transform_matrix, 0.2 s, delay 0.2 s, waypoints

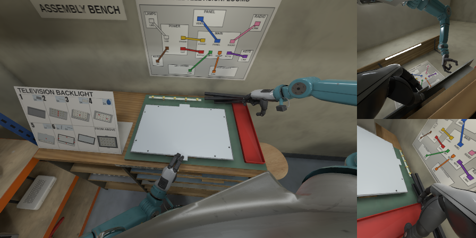R 406 -504 136, 0 0 -100, 97 24 0, 40, tips 15 9 117, 15 84 118, 7 44 74. L 321 -110 52, 63 -74 -26, -17 19 -97, 5, tips 15 -37 125, 21 -57 126, 4 -57 125. Base. Head -20 52. Camera 113 -26 620, 58 -21 -79, -34 -94 0
right matrix: -0.235 0.972 0.000 0.406 0.972 0.235 0.000 -0.504 0.000 0.000 -1.000 0.136; gripper: 0.040; thumb: 0.015 0.009 0.117; index: 0.015 0.084 0.118; middle: 0.007 0.044 0.074
left matrix: -0.760 -0.171 0.627 0.321 -0.650 0.191 -0.736 -0.110 0.006 -0.967 -0.256 0.052; gripper: 0.005; thumb: 0.015 -0.037 0.125; index: 0.021 -0.057 0.126; middle: 0.004 -0.057 0.125
base: 0.000 0.000 0.000
head: -0.348 0.906

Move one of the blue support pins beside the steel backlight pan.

right matrix: -0.424 0.906 0.003 0.382 0.906 0.424 -0.001 -0.490 -0.002 0.002 -1.000 0.132; gripper: 0.016; thumb: 0.017 0.024 0.106; index: 0.017 0.069 0.107
left matrix: -0.760 -0.168 0.628 0.321 -0.650 0.199 -0.733 -0.110 -0.001 -0.966 -0.260 0.056; gripper: 0.000; thumb: 0.016 -0.050 0.120; index: 0.021 -0.047 0.122; middle: 0.004 -0.052 0.124
head: -0.346 0.906
